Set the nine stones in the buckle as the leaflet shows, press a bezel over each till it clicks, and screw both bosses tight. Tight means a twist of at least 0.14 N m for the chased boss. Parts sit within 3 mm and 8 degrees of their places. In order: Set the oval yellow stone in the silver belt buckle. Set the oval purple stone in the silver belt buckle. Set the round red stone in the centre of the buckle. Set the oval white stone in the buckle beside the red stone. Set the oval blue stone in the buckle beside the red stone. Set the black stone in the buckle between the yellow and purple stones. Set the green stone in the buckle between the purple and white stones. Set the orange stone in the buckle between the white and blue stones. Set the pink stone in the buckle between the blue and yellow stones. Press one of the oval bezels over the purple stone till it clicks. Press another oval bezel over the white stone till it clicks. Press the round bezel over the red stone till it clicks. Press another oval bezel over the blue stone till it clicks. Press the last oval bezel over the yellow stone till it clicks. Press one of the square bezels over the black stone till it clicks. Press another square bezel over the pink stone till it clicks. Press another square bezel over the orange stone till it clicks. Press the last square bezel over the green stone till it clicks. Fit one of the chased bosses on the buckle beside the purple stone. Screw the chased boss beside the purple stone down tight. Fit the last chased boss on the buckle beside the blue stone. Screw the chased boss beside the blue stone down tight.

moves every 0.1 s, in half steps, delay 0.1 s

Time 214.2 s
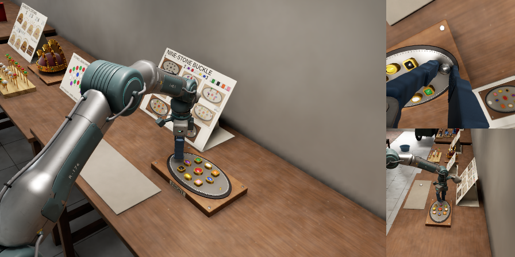C533 R495684496501600502498498600026e456583416

R489496492502390501500
R490498490500390500500
R489498487500390500500
R493498485499390502500
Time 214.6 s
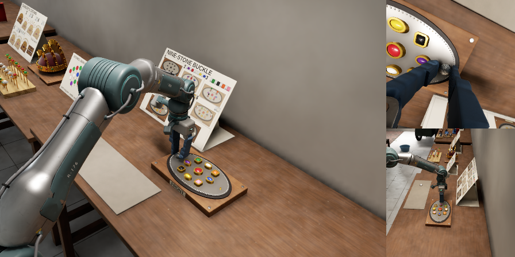C533 R493683495500600502427498568026e455581415

R497496483499388502500
R499496484499388502500
R500496483500390500500
R504498483500390500500
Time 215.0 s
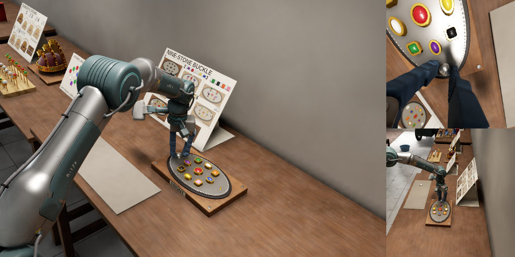C533 R491683493499600501400499493026e455579414

R506498485498390499500
R509498487498390499500
R510498490498390499500
R513496492497390500500
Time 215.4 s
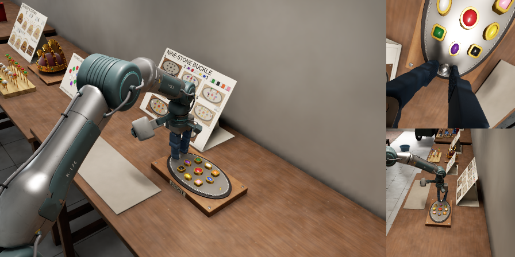C533 R493683490499600500444499417026e455578413

R512498494498390499500
R514498498500388500500
R513498499500390500500
R512500501500396500500
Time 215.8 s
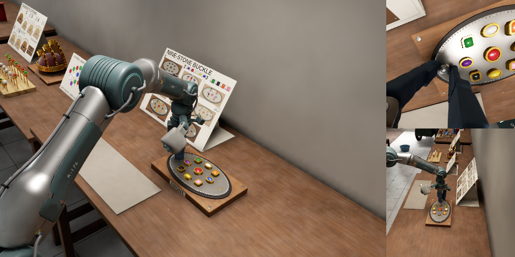C533 R496683490500600499522499402026e456579413

R508502503501406498500
R504502505501426498500
R501502506500450497490
R499500504500476497500
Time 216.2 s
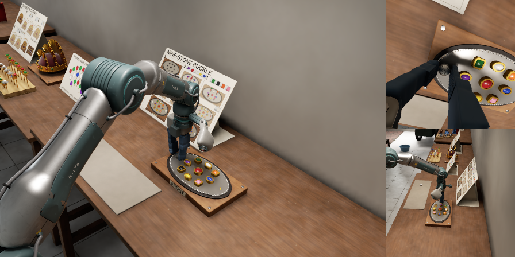C533 R497684490501600499571498430026e457580414

R498498499500492500500
R498498499
hold
hold
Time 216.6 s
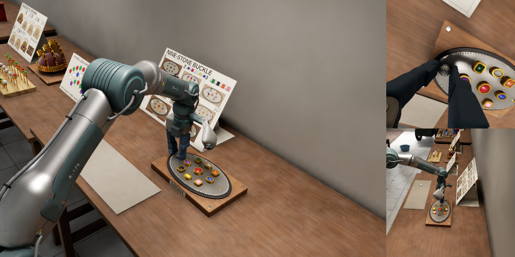C533 R497685491502600499579498438026e457581414

hold
hold
R498500496500504500500
R498502496501518498494
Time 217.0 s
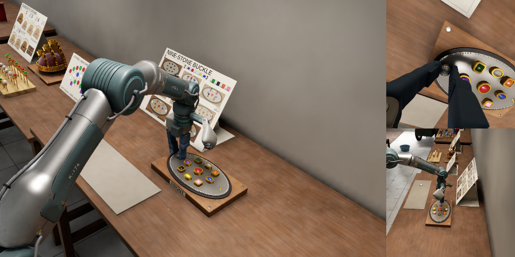C533 R497684491502600499579498438022e457581414

R496502495500536500500
R493504495498564499500
R490504493497588500500
R489504495500602500500
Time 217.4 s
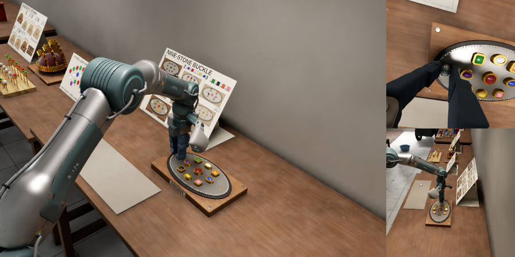C533 R497684490502600499553498415021e457580414

R488504496500608500500
R488504499499612502500
R489504502500612503500
R489504505500612503500
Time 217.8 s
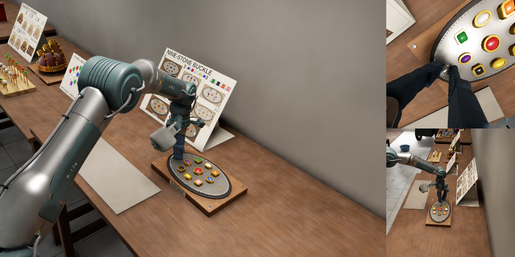C533 R494684490500600498478499402021e456580414

R493504507502612501500
R494504508502612501500
R496504509502612501500
R497504510502614501500
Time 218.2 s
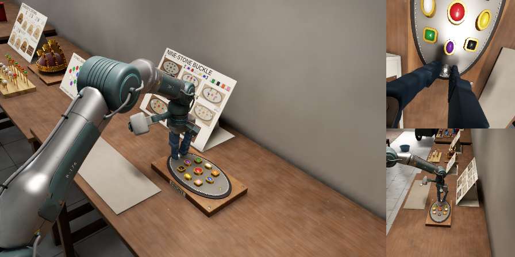C533 R492684491499600499415499448021e456580414

R500504510502614501500
R505504511502612501500
R506504509503612500500
R510504507503612500500
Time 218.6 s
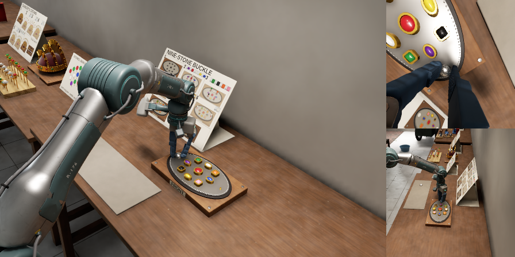C533 R492684494498600500404499527021e456581415

R511504505503612500500
R512504504503612500500
R513504502501612498500
R514504498501612498500
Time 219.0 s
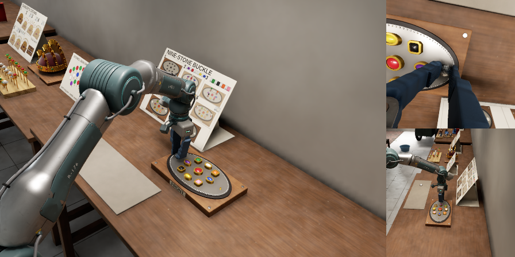C533 R493684496499600502453498588021e456582415

R515504496501612498500
R515504493501612498500
R514504490501612498500
R511504488500612497500
